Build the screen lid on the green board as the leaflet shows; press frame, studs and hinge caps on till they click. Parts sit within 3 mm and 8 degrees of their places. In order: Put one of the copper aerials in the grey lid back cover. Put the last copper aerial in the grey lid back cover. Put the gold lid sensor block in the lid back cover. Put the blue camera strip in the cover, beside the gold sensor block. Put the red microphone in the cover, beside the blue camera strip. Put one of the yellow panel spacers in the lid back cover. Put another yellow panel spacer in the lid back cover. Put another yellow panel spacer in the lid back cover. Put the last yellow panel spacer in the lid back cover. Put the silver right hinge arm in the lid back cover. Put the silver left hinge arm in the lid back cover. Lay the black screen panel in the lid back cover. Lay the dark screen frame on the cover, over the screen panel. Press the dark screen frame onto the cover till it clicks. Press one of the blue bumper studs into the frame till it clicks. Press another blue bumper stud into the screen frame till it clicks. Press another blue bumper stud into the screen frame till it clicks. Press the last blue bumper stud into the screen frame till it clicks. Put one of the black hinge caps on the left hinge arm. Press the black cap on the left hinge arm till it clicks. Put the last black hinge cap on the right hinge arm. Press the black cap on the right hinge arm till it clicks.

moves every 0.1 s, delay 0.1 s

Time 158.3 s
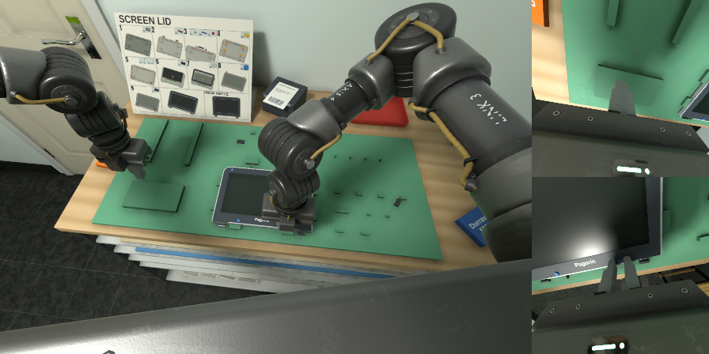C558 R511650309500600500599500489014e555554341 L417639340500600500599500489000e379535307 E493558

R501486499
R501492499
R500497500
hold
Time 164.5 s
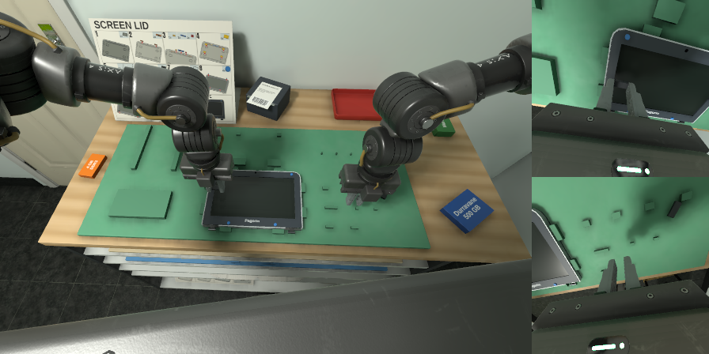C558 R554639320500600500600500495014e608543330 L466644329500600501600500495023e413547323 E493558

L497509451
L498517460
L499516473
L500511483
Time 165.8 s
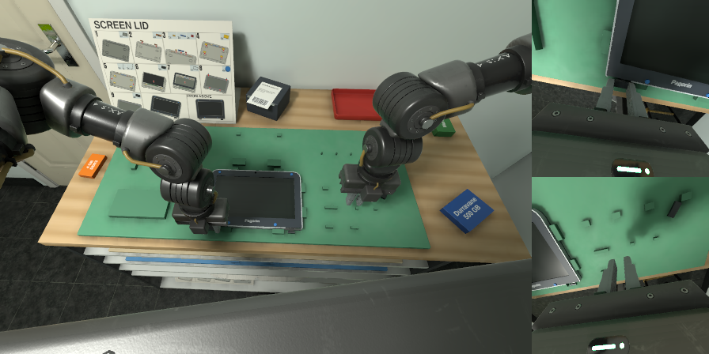C558 R554639320500600500600500495014e607543330 L465651307500600500600500496023e412555323 E493558

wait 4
L500501500
L500502500
L500503500
L500503500
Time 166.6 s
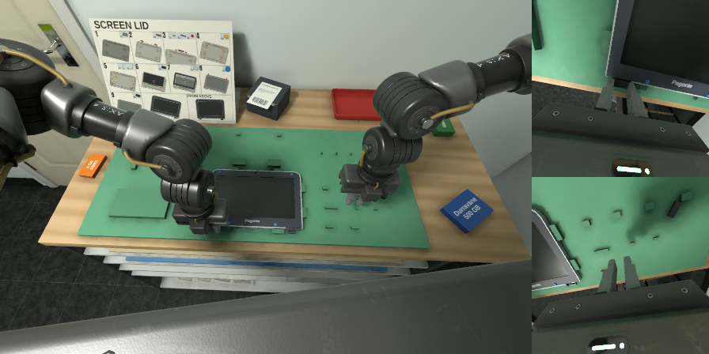C558 R554639320500600500600500495014e607543330 L465651307500600500600500496023e412556323 E493558

hold
hold
hold
L500501499500500500510
L500501499500500500506
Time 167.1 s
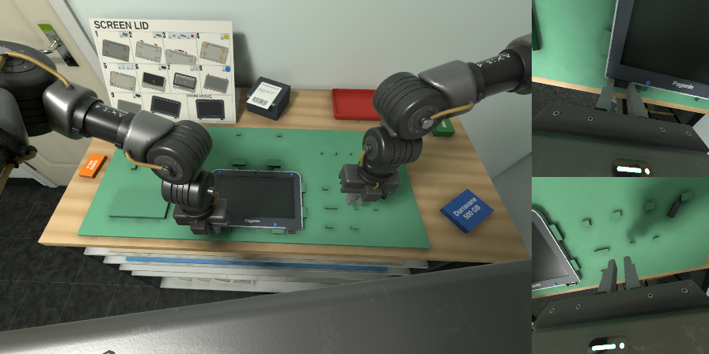C558 R554639320500600500600500495014e607543330 L465652307500600500600500496023e413556323 E493558

hold
L500500500
hold
hold
L500496500
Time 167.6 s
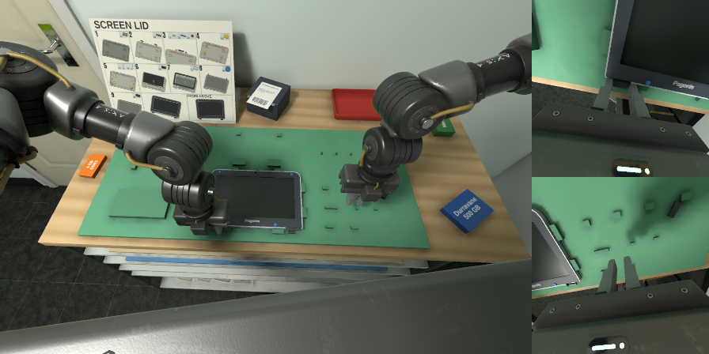C558 R554639320500600500600500495014e607543330 L465652307500600500600500496029e413557323 E493558

L500493500
L500494500
L500497500500500500471
hold
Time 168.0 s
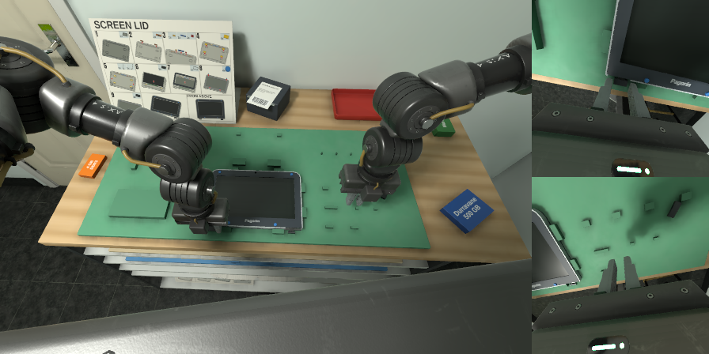C558 R554639320500600500600500495014e607543330 L465650307500600500600500496029e413555323 E493558

L500501500
L500502500
L500503500
L500504500
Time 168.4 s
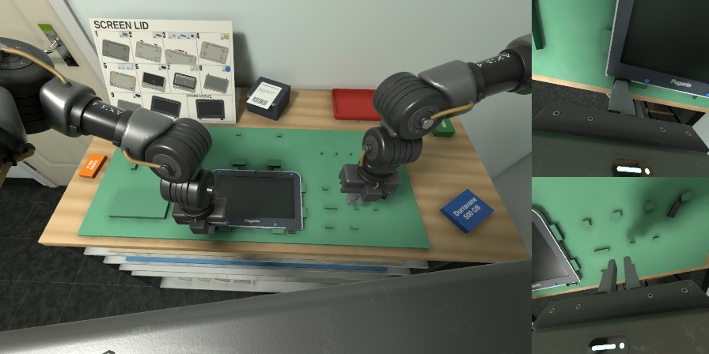C558 R554639320500600500600500495014e607543330 L465650307500600500600500496000e413555323 E493558

L500504500
L500504499
L500505500
R500500500 L500505500
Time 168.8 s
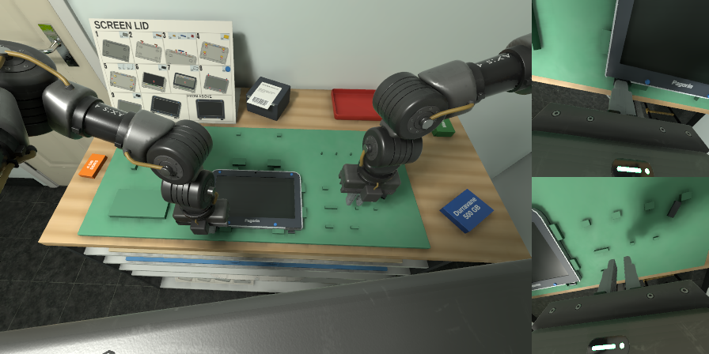C558 R554639321500600500600500495014e607543330 L465651307500600500600500496000e413556323 E493558

L500505499
hold
hold
L500502499
L500500499
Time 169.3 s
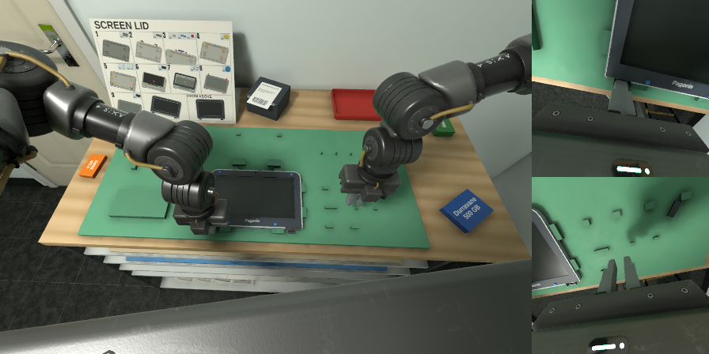C558 R554639320500600500600500495014e607543330 L465652308500600500600500496000e413556323 E493558

L500498500
L500497500
hold
hold
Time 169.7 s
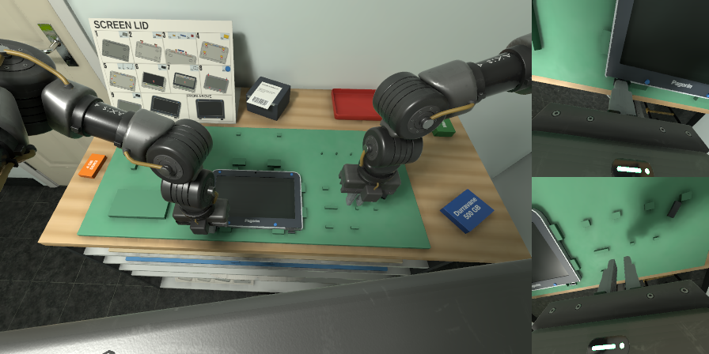C558 R554639320500600500600500495014e608543330 L465651307500600500600500496000e413556323 E493558

hold
R504502502500502500509 L499493500
R510504505500506500500 L499486500e500484501
R520507508500511500500 L496484502
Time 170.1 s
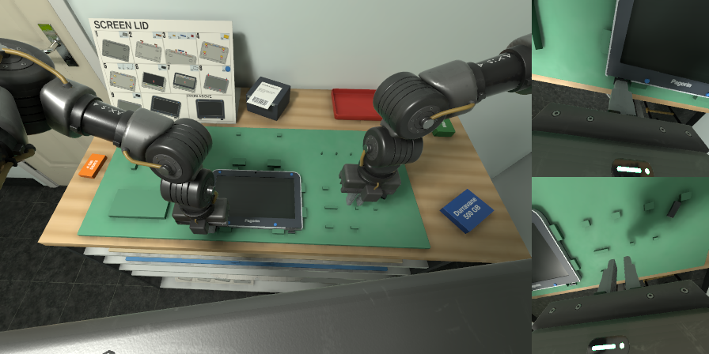C558 R555640321500600500600500494014e608544329 L465650307500600500600500496000e413555323 E493558

R530509512500516500500 L492486503
R539509516500521500500 L484483508
R544508519500525500500e536503472 L474481513
R541511518500524500500e530503475 L464487518
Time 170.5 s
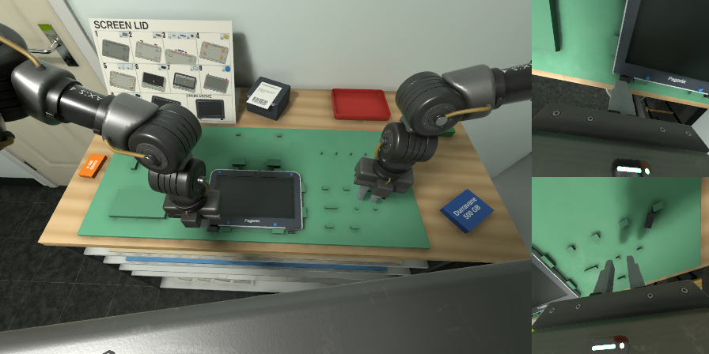C558 R566643326499600500596500472023e620546322 L461643309500600500600500496000e408547322 E493558

R533514515501519499500 L456495522
R523513510501513499500 L452499524
R514510506500508500500 L453501524
R506505503500504500500 L460500520
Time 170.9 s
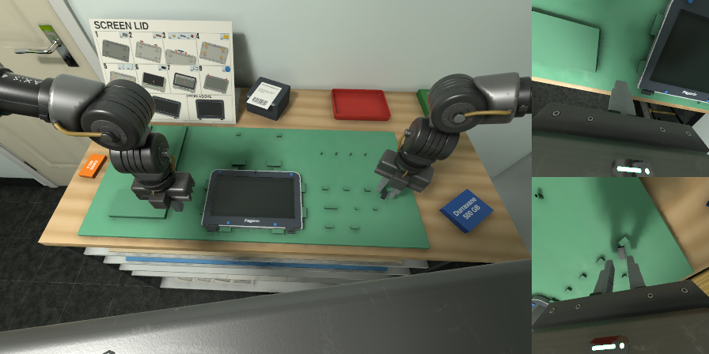C558 R581648332500600500584500446023e630548313 L444639318500600500600500496000e389544315 E493558

L469500515
L480500510
L487500506
L494500503
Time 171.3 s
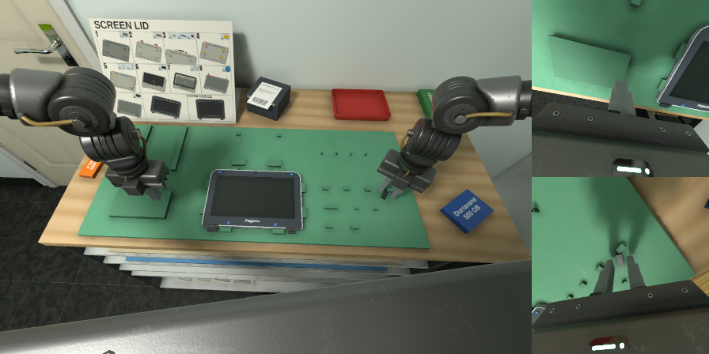C558 R583650333500600500582500443023e631549313 L430639325500600500600500496000e379543308 E493558

hold
hold
hold
R500505500
R500510500
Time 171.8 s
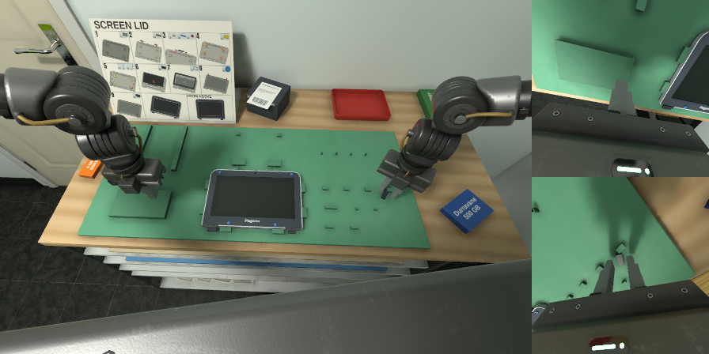C558 R583650333500600500582500443023e631549313 L428639326500600500600500496000e378543307 E493558

R500509500500499500500
R500506500
hold
L500499500
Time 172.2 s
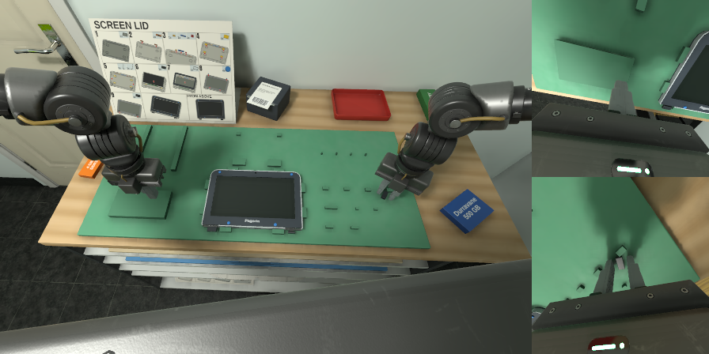C558 R583653333500600500582500443023e630551313 L428639326500600500600500496000e378543307 E493558

hold
R499500500500500500477
hold
R500500500
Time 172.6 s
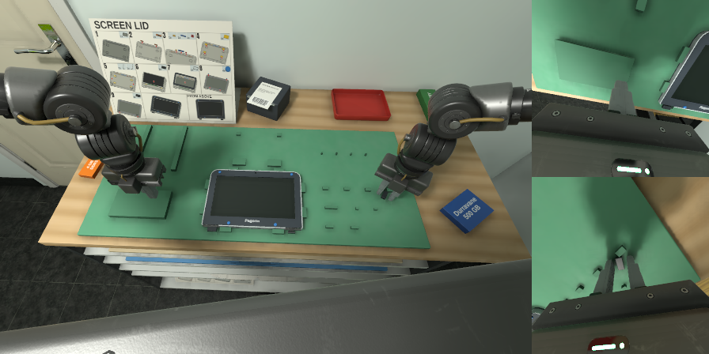C558 R583653333500600500582500443022e630551313 L428639326500600500600500496000e378543307 E493558

hold
hold
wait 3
R500497500
R499495499
